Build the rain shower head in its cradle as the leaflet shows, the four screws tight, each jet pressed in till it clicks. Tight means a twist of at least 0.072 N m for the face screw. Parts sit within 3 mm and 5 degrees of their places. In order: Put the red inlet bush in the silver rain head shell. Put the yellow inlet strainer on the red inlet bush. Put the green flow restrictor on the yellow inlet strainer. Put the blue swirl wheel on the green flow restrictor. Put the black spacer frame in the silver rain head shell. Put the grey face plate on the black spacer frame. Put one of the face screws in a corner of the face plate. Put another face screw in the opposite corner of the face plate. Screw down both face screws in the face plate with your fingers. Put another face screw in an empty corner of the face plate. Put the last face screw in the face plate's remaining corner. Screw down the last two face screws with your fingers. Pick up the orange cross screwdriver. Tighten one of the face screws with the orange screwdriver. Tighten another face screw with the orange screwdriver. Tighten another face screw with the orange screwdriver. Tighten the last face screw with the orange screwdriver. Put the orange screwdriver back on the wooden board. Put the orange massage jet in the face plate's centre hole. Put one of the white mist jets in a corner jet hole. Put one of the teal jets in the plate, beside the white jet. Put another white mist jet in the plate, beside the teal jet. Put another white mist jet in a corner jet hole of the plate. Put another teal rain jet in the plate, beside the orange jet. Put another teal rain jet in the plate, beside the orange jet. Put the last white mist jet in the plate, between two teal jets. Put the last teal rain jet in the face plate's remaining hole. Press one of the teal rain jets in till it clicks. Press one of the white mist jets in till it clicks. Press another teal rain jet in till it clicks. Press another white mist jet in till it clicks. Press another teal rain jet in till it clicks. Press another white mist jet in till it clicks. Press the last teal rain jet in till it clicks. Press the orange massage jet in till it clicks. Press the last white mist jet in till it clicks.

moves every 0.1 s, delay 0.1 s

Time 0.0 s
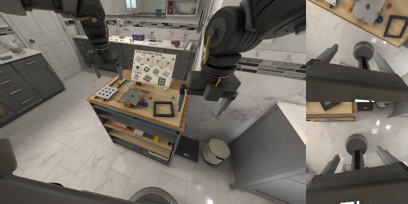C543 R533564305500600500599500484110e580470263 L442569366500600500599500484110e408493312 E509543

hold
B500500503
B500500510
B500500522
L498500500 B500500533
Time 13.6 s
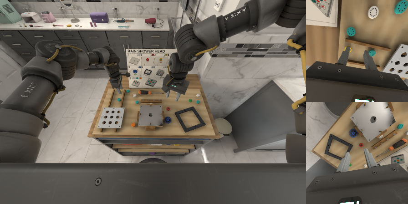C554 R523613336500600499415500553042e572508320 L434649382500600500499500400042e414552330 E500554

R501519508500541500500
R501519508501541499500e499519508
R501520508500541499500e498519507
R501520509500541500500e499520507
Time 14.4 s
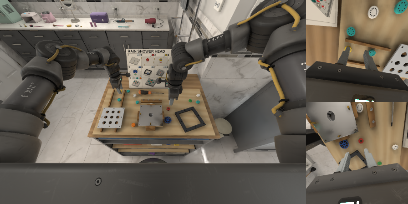C554 R523629343500600499516501599042e573526327 L434649382500600500499500400042e414552330 E500554

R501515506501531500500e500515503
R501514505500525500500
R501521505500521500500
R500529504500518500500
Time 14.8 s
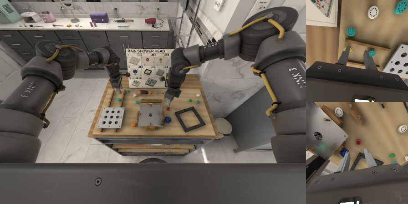C554 R524635346500600500557500582042e573533329 L434649382500600500499500400042e414552330 E500554

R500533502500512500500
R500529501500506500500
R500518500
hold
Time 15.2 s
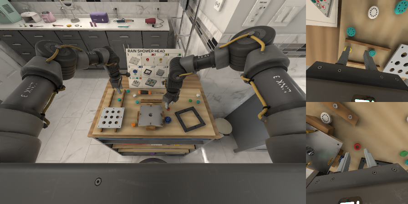C554 R524647347500600499571500570042e572544330 L434649382500600500499500400042e414552330 E500554

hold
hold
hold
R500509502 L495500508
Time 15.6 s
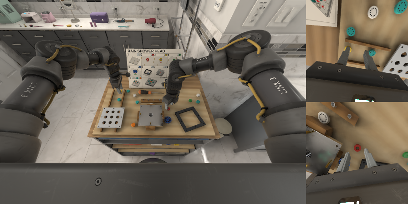C554 R524649347500600500571500570042e572545331 L434649382500600500499500400042e414552330 E500554

R500519502 L490500516
R501523501e495515501 L489500519
R501519501e495510501 L491500517e520513502
R500510500e497506500 L494500510e513510501
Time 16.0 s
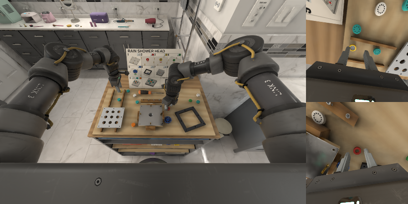C554 R524655347500600499571500570042e571549331 L431649387500600500499500400042e419554331 E500554

R499503500 Le505505500
R499499500 L499499500501500500500
hold
hold
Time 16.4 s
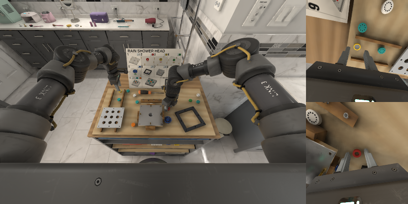C554 R524658348500600500571500570042e570551331 L430649390500600500499500400042e422557331 E500554

hold
R501500500500500500479 L501509500
L501518500
L500522500
